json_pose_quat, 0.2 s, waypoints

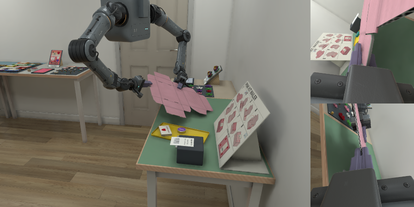R 184 -83 186, 32 93 -18, 43 3 90, 2. L 309 106 116, 25 -96 -9, -43 -2 -90, 7. Base. Camera 846 -1294 605, -42 83 -37, 89 45 -1
{"right": {"position": [0.184, -0.083, 0.186], "rotation": [0.023, -0.277, -0.716, -0.640], "gripper": 0.002}, "left": {"position": [0.309, 0.106, 0.116], "rotation": [0.061, 0.248, -0.696, 0.671], "gripper": 0.007}, "base": [0.000, 0.000, 0.000]}

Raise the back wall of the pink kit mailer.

{"right": {"position": [0.187, -0.076, 0.182], "rotation": [0.030, -0.291, -0.733, -0.614], "gripper": 0.000}, "left": {"position": [0.318, 0.110, 0.117], "rotation": [0.029, 0.196, -0.721, 0.664], "gripper": 0.000}}
